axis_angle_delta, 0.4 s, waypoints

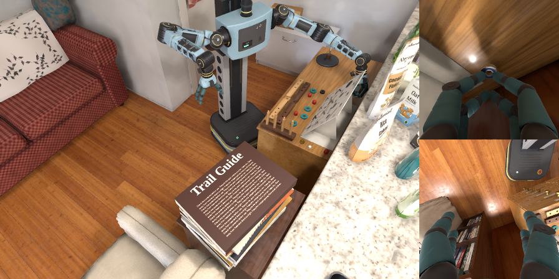R 322 -427 991, 0 0 -100, 0 100 0, 112, tips 19 -66 131, 19 66 131, -19 66 131, -19 -66 131. L 612 470 738, 32 -10 -94, 30 95 0, 11, tips 18 13 131, 19 -14 132, -19 -6 130, -19 6 130. Base. Camera 1314 -928 1972, -58 27 -77, 51 86 -8

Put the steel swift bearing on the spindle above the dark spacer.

right position: 0.0 0.0 0.0; rotation: -0.40 -0.91 0.06 0.1
left position: -3.3 3.9 3.9; rotation: -0.03 -0.01 1.00 17.6; gripper: 0.0; thumb: 0.0 -1.2 -0.4; index: 0.0 1.9 -0.8; middle: 0.0 1.3 -0.7; ring: 0.0 -1.3 -0.7
